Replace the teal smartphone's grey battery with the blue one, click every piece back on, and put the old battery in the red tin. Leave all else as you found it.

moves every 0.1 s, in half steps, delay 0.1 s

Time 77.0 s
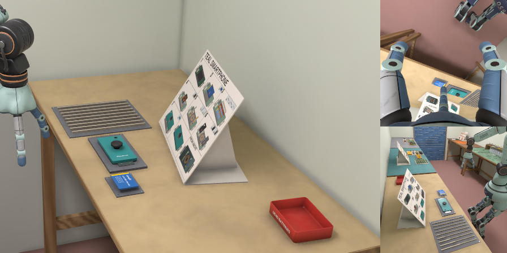C525 R413673575499600500464500593142t500418647i571541647m429541647e337573591

hold
B504500500
B513500502
B525500504
B538501505
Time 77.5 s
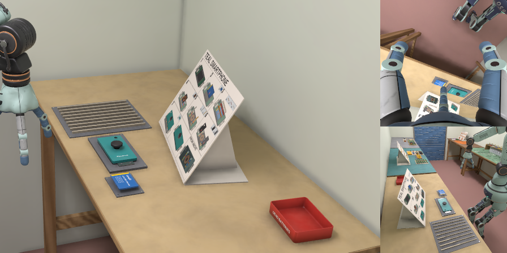C525 R415673576500600500464500593142t500418647i571541647m429541647e339573592

B549501506
B556501507
B560501508
B563501508
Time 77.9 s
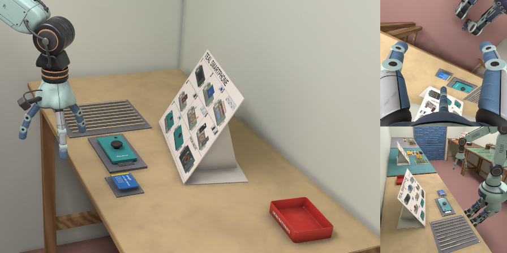C525 R437673586500600500462500592142t500418647i571541647m429541647e357573600

B563501508
B559500507
B554500507
B545501506
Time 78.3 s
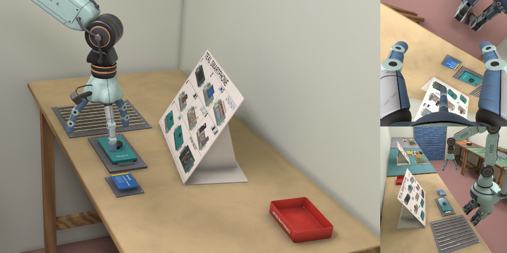C525 R465673600499600500459500591142t500418647i571541647m429541647e388573613

B534501505
B523500503
B511500501
hold
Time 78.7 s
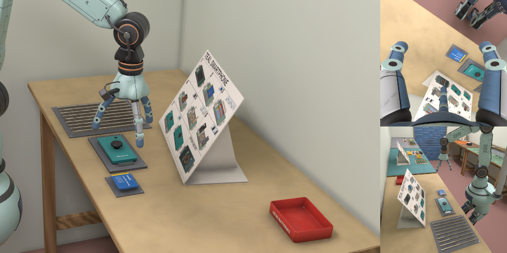C525 R475673606499600499458500591142t500418647i571541647m429541647e398573618

hold
hold
hold
hold
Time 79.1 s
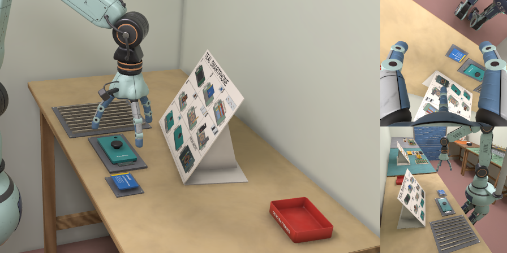C525 R474673606499600500458500591142t500418647i571541647m429541647e397573618

hold
hold
R501500515t500509500i492495500m508495500
R502502531t500512500i490494500m510494500
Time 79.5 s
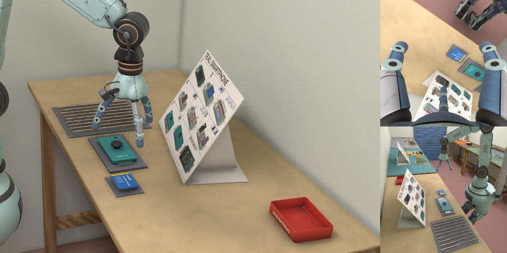C525 R474673607499600500458500591142t500420647i569540647m431540647e397573618

R502506551t500511500i491495500m509495500
R502510570t500508499i491495499m509495499
R499516584t500506500i491495500m509495500
R495522591t500505500i491495500m509495500
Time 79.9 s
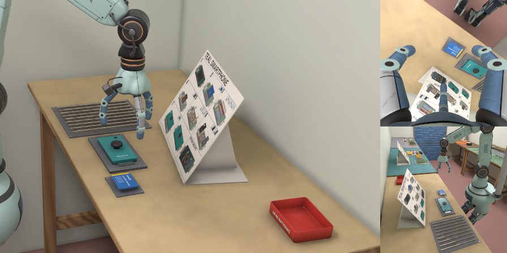C525 R474675621499600499458501591114t500434647i556532647m444532647e398573618

R493528594t500506500i490494500m510494500
R489534594t500507500i490494500m510494500
R485538593t500508500i490494500m510494500
R483540590t500508500i490494500m510494500
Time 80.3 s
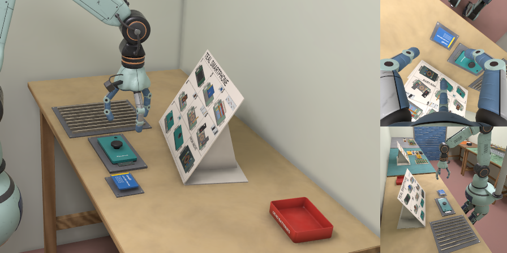C525 R472682641500600498458501591090t500442647i544525647m456525647e402574620

R482542588t500508500i490494500m510494500
R480546586t500508500i489494500m511494500
R479550583t500508500i491495500m509495500
R477552581504500499500t500511500i495497500m505497500
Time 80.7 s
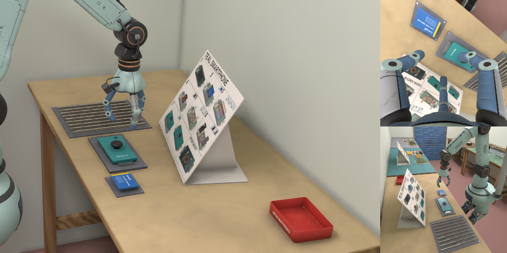C525 R469691658500600498458501591068t500451647i534519647m466519647e408576624

R474552578t500512500i497498500m503498500
R472554576t500512500
R474550564t500508498i487493496m513493496
R478544548t500503500i499500500m501500500
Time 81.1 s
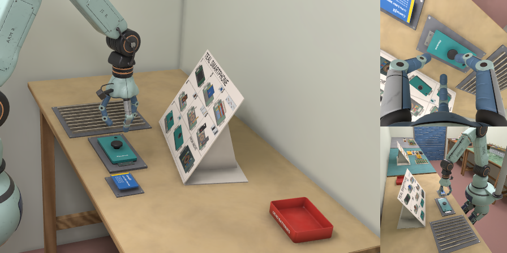C525 R463702675500600499458501591052t500465647i529517647m471517647e414580633

R483530533t500501500
R490520520
R494510509
hold
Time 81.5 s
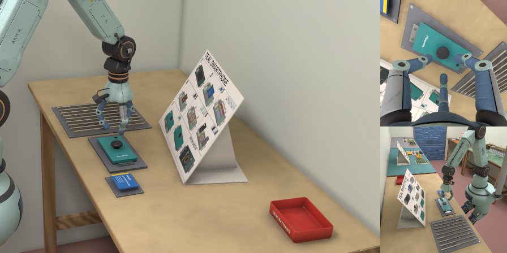C525 R460709682500600500458500591049t500467646i528516647m472516647e418583639

hold
hold
E496492
E484469
E470443
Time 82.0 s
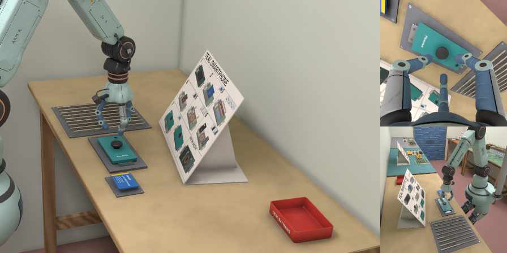C525 R460708682500600500458500591050t500467646i528517647m472517647e418583639

E461428
E465436
hold
hold
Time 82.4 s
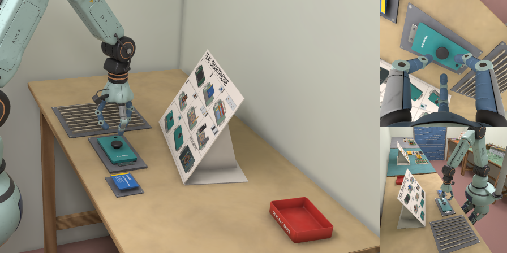C525 R460708682500600500458500591050t500467646i528517647m472517647e418583639

hold
hold
hold
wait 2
R502530494
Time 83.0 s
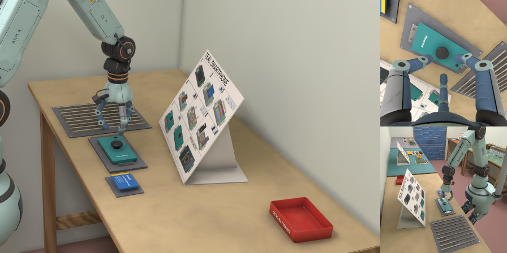C525 R460708682500600500458500591050t500467646i528517647m472517647e418583639

R504558488498498502500
R504558492
R502540498500500500500
R500526498
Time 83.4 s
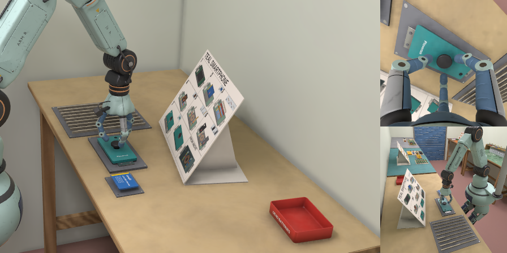C525 R461719680499600499457500591050t500467646i528517647m472517647e423587643

R498516498t500505500i494497500m506497500
R500508500t500511500i489494500m511494500
R500504500t500511500i489493500m511493500
R500502500t500503499i496497498m504497498
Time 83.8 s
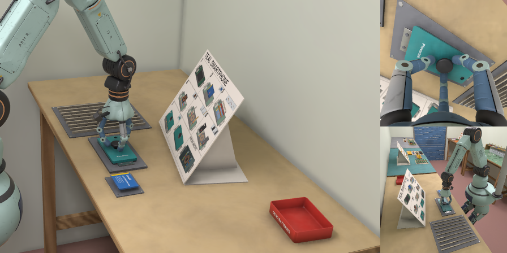C525 R461722680500600500458500591035t500474646i523513647m478513647e425589645

Rt500507496i487492493m512493493
Rt500517491i475486485m524487485
Rt500523488i468482479m530483479
Rt500521489
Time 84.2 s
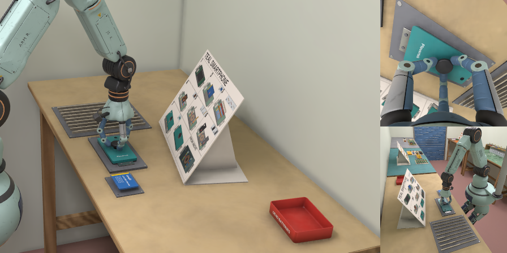C525 R460722680499600500458500591029t500478645i521512646m480511645e425589645

Rt500515493i475486486m523487487
R500496500t500514493i476487486m522488487
R500494500t500517492i473485484m525487485
R502492500t500519490i471484481m528485482
R500490500t500521489i469483479m530484480
R500494500t500515493i475487486m523488487
R500492500t500513494i478489488m521490489
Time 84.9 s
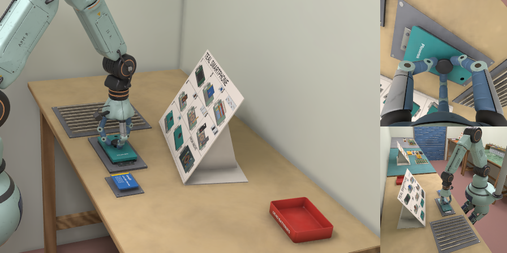C525 R460721680500600500458500591029t500479645i521511646m480511645e424588644

R500488500
R500484500
R500482500
R500482500
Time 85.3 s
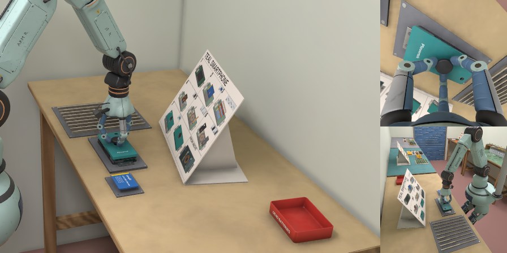C525 R461718680500600500458500591029t500478645i521512646m480511645e423587643

R500488500
hold
hold
hold
R498498514
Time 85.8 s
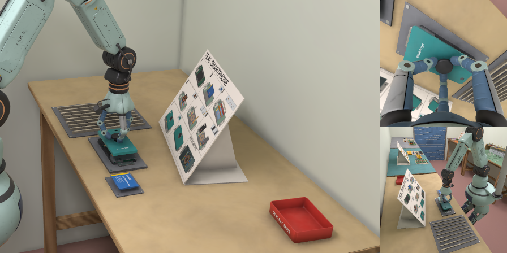C525 R461716680500600500458500591029t500478645i521512646m480511645e422586642

R493496530
R489496552
R486498572
R483500590
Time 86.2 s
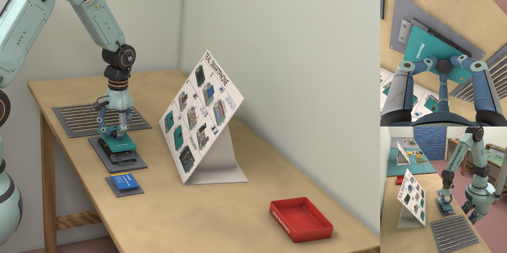C525 R459715688500600499458500591029t500478645i521512646m480511645e422588647

R479500597
R479502601
R479504601t500516492i474487485m525489486
R479506601t500519491i472486483m527487484
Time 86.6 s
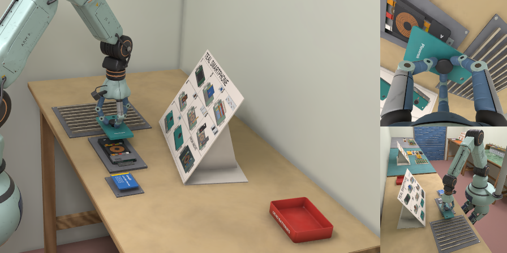C525 R456715707500600499458501591029t500478645i521512646m480511645e422592655

R479508601t500521489i469484480m530486481
R479512595t500518491i472486483m527487484
R481516592t500520489i469484480m530486481
R486518574t500518491i472486482m527487483
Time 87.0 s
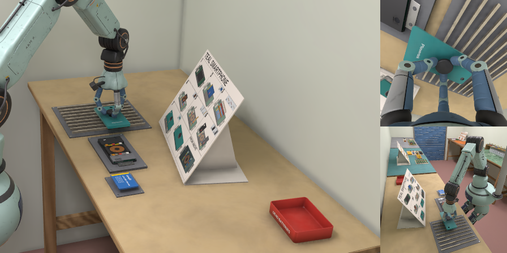C525 R451717731500600499458501591029t500479645i521512646m481511645e421604671

R488520554t500517492i473486484m526488485
R493516528t500514493i476488486m523490487
R498512510t500511495i481491490m518492491
R500510504t500504499i493497498m506497498
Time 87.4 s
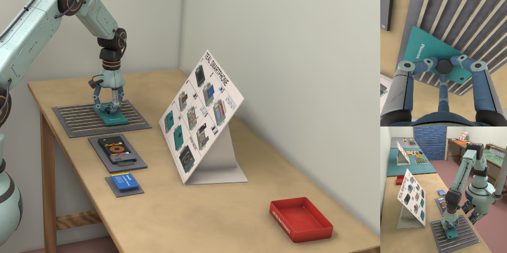C525 R449721741500600499458501591029t500479644i521512646m481511645e421609676

R500508502t500499500i501500500m499500500
R500504500t500497500i502501500m498501500
Rt500496500i504502500m496502500
Rt500491501i507504500m493505500
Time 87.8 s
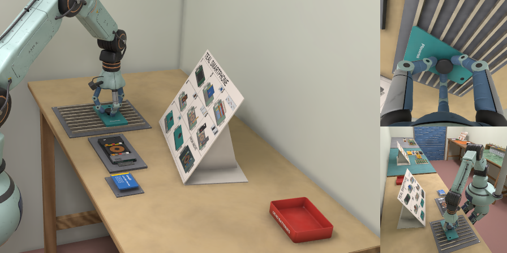C525 R449722742500600500458500591034t500476645i523513646m478512646e421610677

Ri507505500m493505500
Rt500495501i507505500
R500502500t500498501i506504501m498501501
hold
